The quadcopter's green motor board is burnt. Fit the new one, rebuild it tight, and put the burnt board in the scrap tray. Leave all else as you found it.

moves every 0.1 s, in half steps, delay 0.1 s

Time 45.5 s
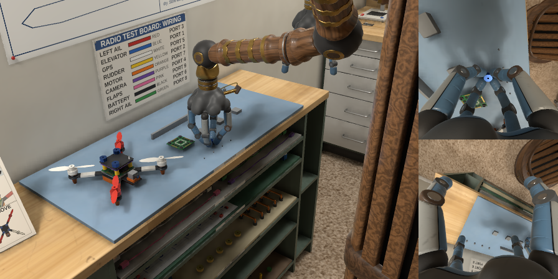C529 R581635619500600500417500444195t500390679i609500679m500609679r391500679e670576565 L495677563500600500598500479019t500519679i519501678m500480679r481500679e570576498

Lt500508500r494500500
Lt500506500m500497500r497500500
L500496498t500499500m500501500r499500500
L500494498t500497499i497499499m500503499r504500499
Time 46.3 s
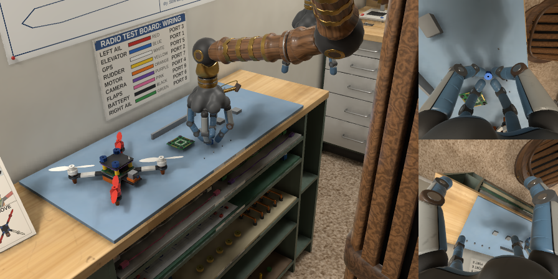C529 R581635619500600500417500444195t500390679i609500679m500609679r391500679e670576565 L495675563500600500598500479025t500523678i521500677m500478677r479500677e571576498

L485460489500516500500
L464468475500532500500
L445476463500548500500e469524491
L436482456500566500500e457534484
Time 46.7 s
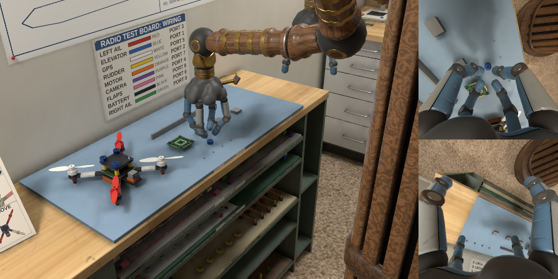C529 R581635619500600500417500444195t500390679i609500679m500609679r391500679e670576565 L491667561500600500594500466031t500525679i525500678m500475679r475500679e571576497

L432484453500580500500e448542473
L432484451500588500500
L434484454500592500500
L434484454500592500500
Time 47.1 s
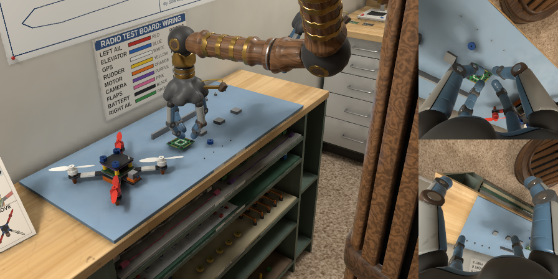C529 R581635619500600500417500444195t500390679i609500679m500609679r391500679e670576565 L475663551500600500553500415031t500525679i525500678m500475679r475500679e558588488

L434486456500594498500e433538466
L434486456502594498500e433532470
L434484456502594500500e433530468
L436484454502592500500e435524468
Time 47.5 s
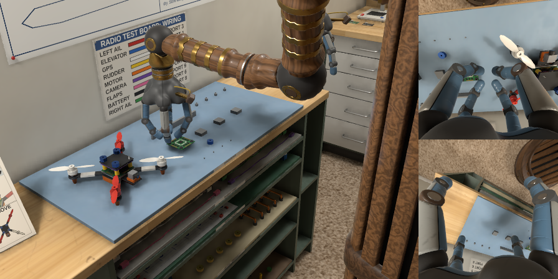C529 R581635619500600500417500444195t500390679i609500679m500609679r391500679e670576565 L462660543500600500493500400031t500525679i525500678m500475679r475500679e547595482

L438486454502590500500e438518474
L438488456502590500500e442514479
L438492458502588500500e445510483
L438494458502586500500e449506487
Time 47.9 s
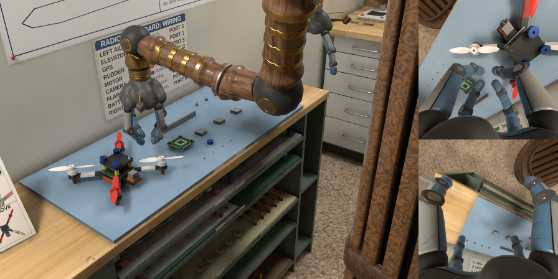C529 R581635619500600500417500444195t500390679i609500679m500609679r391500679e670576565 L449657534501600500430500428031t500525679i525500678m500475679r475500679e533600475

L440494458500584502500e453504490
L440496458502584502500e455502492
L438496458502580500500e456498494
L440498456502572500500e458496496
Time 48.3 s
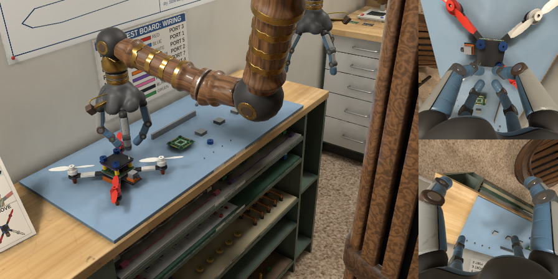C529 R581635619500600500417500444195t500390679i609500679m500609679r391500679e670576565 L435656525501600500401501485031t500525679i525500678m500475679r475500679e523601472

L455498468502552502500e470496499
L472498479502530502500
L483498486500520502500
L483496488500516502500e477504484
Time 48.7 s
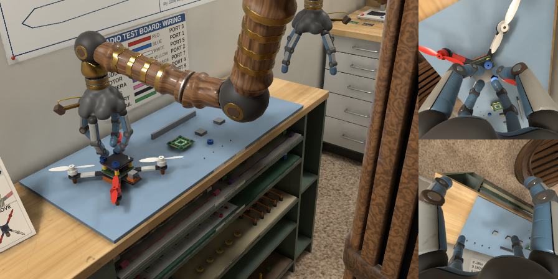C529 R581635619500600500417500444195t500390679i609500679m500609679r391500679e670576565 L425656519501600500403501526031t500525679i525500678m500475679r475500679e516600471

L483498488500514502500e467508467
L485500487502510500500e469506467
L491500489502506500500e478504478
L497500492e489502491
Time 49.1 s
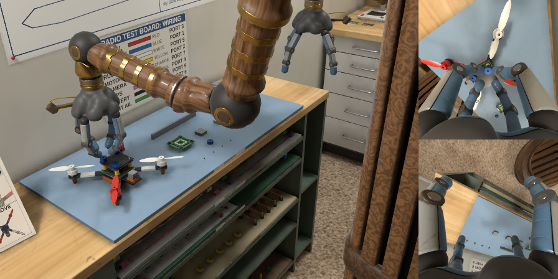C529 R581635619500600500417500444195t500390679i609500679m500609679r391500679e670576565 L421655517500600500407500536031t500525679i525500678m500475679r475500679e511602465

Le494498499
hold
hold
L500500498
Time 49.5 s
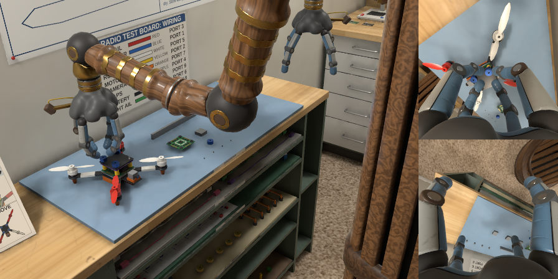C529 R581635619500600500417500444195t500390679i609500679m500609679r391500679e670576565 L421655516500600500407500537031t500525679i525500678m500475679r475500679e509602463

hold
hold
L500504498
L500512498
L500518498
